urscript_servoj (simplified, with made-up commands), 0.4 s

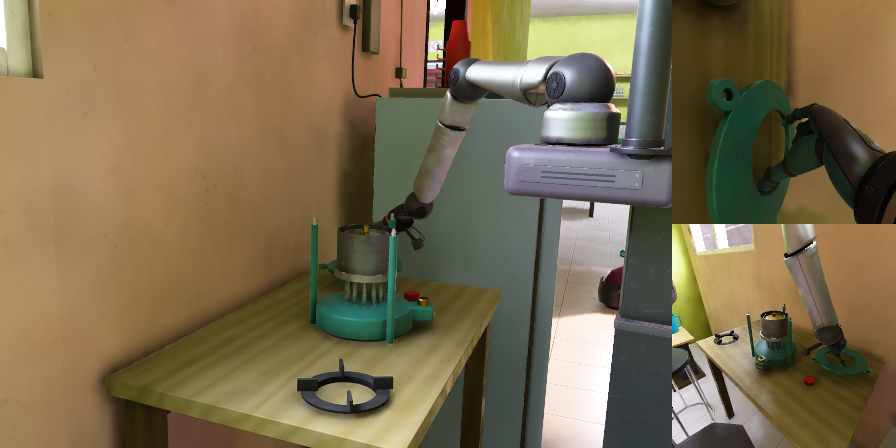R joints 39 85 6 68 -74 -32 -21, 636 -274 70, 46 -39 -80, 65 76 0, 67, tips 22 -14 122, 21 92 126, 7 43 74, -10 40 66, -21 39 59. Torso joints 890. Base. Camera -120 1161 470, 50 -85 -18, -86 -51 2
servoj([0.6774, 1.4916, 0.1108, 1.1952, -1.2912, -0.5609, -0.3746])
rq_move(77)
set_thumb([0.022, -0.014, 0.122])
set_index([0.021, 0.092, 0.126])
set_middle([0.007, 0.043, 0.074])
set_ring([-0.010, 0.040, 0.066])
set_little([-0.021, 0.039, 0.059])
set_torso([0.890])
set_base([0.000, 0.000, 0.0000])

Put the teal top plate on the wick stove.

servoj([0.6755, 1.3605, 0.1111, 1.3181, -1.2847, -0.5532, -0.3641])
rq_move(0)
set_thumb([0.021, -0.036, 0.110])
set_index([0.021, 0.114, 0.120])
set_little([-0.021, 0.040, 0.058])
